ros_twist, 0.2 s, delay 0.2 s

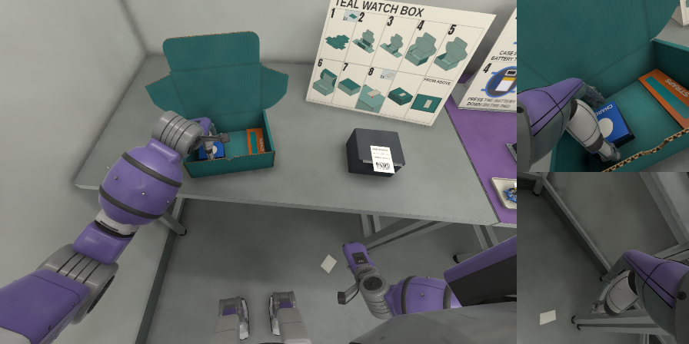R 172 -320 623, 0 -26 -97, 100 0 0, 14, tips 15 26 125, 15 67 126, 6 43 74, -10 40 66. L 486 91 888, 3 -9 -100, -100 -5 -3, 87, tips 15 4 124, 24 -97 126, 7 -97 125, -10 -41 64. Base. Head -6 60. Camera 102 -7 1389, 50 -5 -87, -10 -99 0

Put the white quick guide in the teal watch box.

right_twist: {linear: {x: 0.000, y: 0.000, z: 0.000}, angular: {x: 0.00, y: 0.00, z: 0.00}}
right_gripper: {position: 0.014}
right_thumb: {thumb_x: 0.000, thumb_y: 0.000, thumb_z: 0.000}
right_index: {index_x: 0.000, index_y: 0.000, index_z: 0.000}
right_middle: {middle_x: 0.000, middle_y: 0.000, middle_z: 0.000}
right_ring: {ring_x: 0.000, ring_y: 0.000, ring_z: 0.000}
left_twist: {linear: {x: 0.000, y: 0.000, z: 0.065}, angular: {x: 0.00, y: 0.00, z: 0.00}}
left_gripper: {position: 0.086}
left_thumb: {thumb_x: 0.000, thumb_y: 0.000, thumb_z: 0.000}
left_index: {index_x: 0.000, index_y: 0.000, index_z: 0.000}
left_middle: {middle_x: 0.000, middle_y: 0.000, middle_z: 0.000}
left_ring: {ring_x: 0.000, ring_y: 0.002, ring_z: 0.006}
cmd_vel: {linear: {x: 0.000, y: 0.000}, angular: {z: 0.00}}
head: {pan: 0.00, tilt: 0.00}
